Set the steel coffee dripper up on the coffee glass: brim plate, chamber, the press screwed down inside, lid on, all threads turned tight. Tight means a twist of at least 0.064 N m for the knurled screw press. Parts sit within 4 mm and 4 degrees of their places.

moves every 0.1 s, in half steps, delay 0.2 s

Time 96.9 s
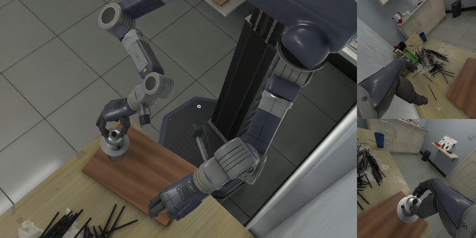C563 R477795386492596472401494509028t515525625i524568626m506569625r490541563l478539557e477762468 L518751320493600503587504549084t515503624i524404626m507404625r490460565l479461559e572768352

R499442545r500500502l501500501e485486520
R498442561r500500502l501500501e483488533
R496444571
R496448571r500499501
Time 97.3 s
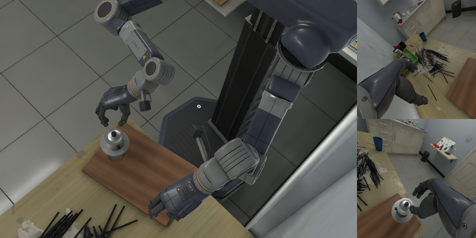C563 R477783395492596472401494509028t515525625i524568626m506569625r490541565l479539559e473759472 L518751320493600503587504549084t515503624i524404626m507404625r490460565l479461559e572768352

R497454563e472462538
R498466547e462442532
R499478534e473450522
R500488518e487474511
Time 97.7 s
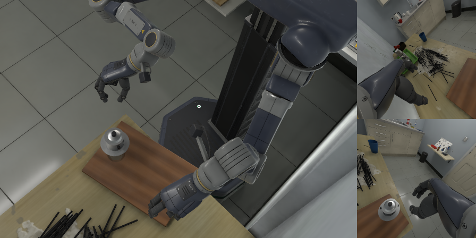C563 R476773408491595472401494509028t515525625i524568626m506569625r490540566l479539559e468752481 L518750320493600503587504549084t515503624i524404626m507404625r490460565l479461559e572768352

Re496490502
hold
hold
hold
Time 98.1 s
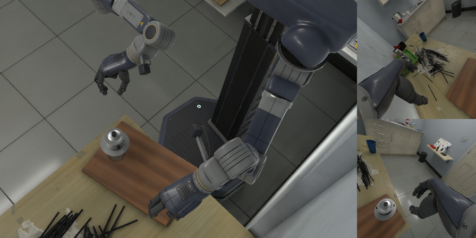C563 R476771410492596472401494509028t515525625i524568626m506569625r490540566l479539559e466749483 L518750320493600503587504549084t515503624i524404626m507404625r490460565l479461559e572768352

hold
hold
hold
hold
